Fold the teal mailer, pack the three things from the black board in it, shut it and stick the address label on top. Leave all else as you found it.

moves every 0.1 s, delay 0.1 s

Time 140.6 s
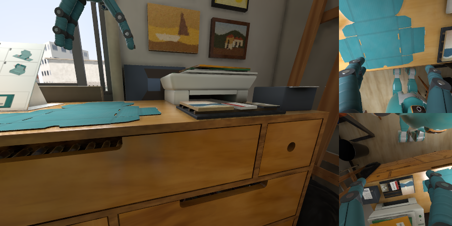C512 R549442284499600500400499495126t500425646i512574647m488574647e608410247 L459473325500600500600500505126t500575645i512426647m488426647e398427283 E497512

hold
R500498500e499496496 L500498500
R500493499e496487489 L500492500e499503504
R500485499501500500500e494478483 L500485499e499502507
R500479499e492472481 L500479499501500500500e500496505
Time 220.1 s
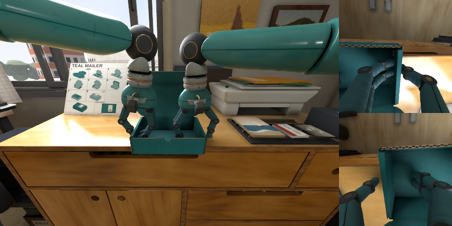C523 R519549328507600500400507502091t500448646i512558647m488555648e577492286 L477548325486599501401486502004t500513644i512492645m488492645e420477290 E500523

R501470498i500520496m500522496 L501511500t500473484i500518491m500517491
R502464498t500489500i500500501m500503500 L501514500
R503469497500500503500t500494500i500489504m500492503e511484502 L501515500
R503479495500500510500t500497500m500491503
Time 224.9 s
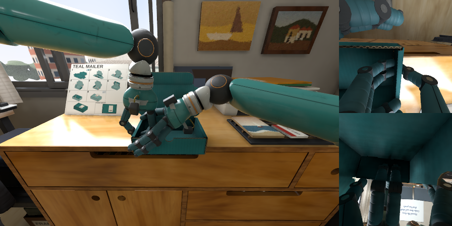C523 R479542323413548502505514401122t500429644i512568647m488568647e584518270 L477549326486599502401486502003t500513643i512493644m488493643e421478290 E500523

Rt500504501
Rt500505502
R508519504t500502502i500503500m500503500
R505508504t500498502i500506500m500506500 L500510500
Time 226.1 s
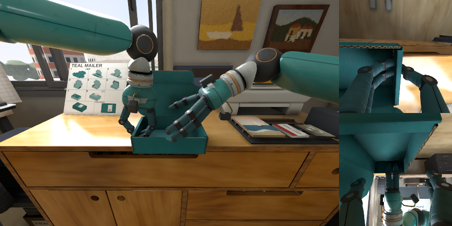C523 R507531322417556506490497400126t500425646i512574647m488574647e605509264 L477548325486599501401486502004t500513643i512492644m488492644e420477290 E500523

R523498498479530488500e523472498
R521498498477532486500e515473503
R521499498476533486500
R521498499477533486500
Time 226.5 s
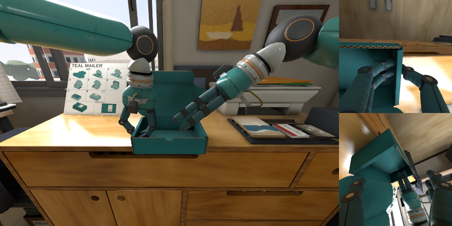C523 R517529322436574519445473421126t500425646i512574647m488574647e612497265 L477548325486599501401486502004t500513643i512492644m488492644e420477290 E500523

R521498498477533487500
R521497499477533487500
R520497499477533486500
R520497500477533486500
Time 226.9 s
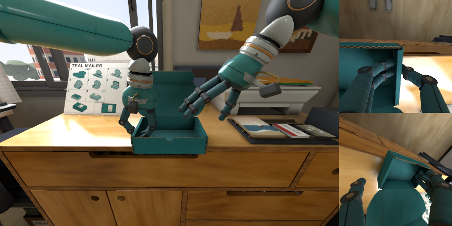C523 R526528321461591516411468467126t500425646i512574647m488574647e610489270 L477548325486599501401486502004t500513643i512492644m488492644e420477290 E500523

R521498500477533487500
R526500500481535490500
R531503500487538492500
R538506500491540494500
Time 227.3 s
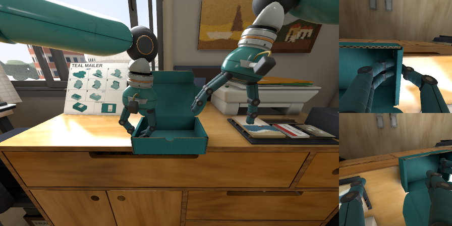C523 R538528321480598503405480525126t500425646i512574647m488574647e608484273 L477548325486599501401486502004t500513643i512492644m488492644e420477290 E500523

R541507500494541495500
R541507501496541495500
R541507501496541495500
R541507501496541495500
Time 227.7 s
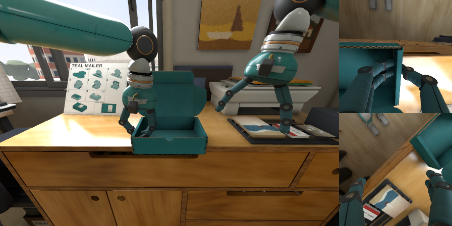C523 R556531321490599504436490577126t500425646i512574647m488574647e615483267 L477548325487599501401486502004t500513643i512492644m488492644e420477290 E500523

R541507501496541495500e514494487
R541507501496541495500e513493488
R541507501496541495500
R528505501497529497500
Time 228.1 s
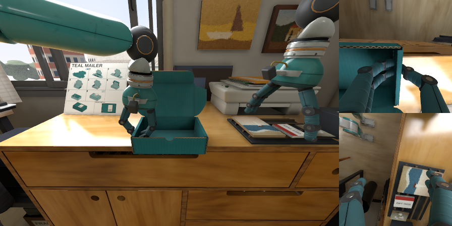C523 R574533321498600501492499600126t500425646i512574647m488574647e621480261 L477548325486599501401486502004t500513643i512492644m488492644e420477290 E500523

R514502501499514498500
hold
R500501500 Lt500474486i500519490
hold
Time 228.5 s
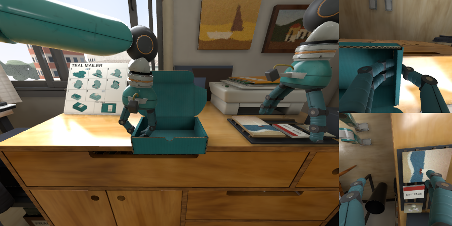C523 R578534321500600500505500600126t500425646i512574647m488574647e622480261 L477548325486599501401486502004t500513643i512492644m488492644e420477290 E500523

hold
hold
hold
R500500499
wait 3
